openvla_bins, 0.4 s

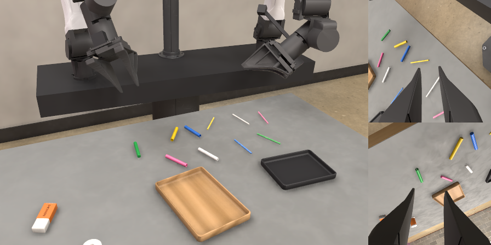R -132 -89 842, 35 94 -1, 92 -34 -17, 40. L 164 -153 942, -76 64 13, 18 2 98, 24. Camera 453, 1 -87 -49

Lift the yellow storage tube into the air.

139 138 131 134 129 136 112 118 141 128 100 177 115 81
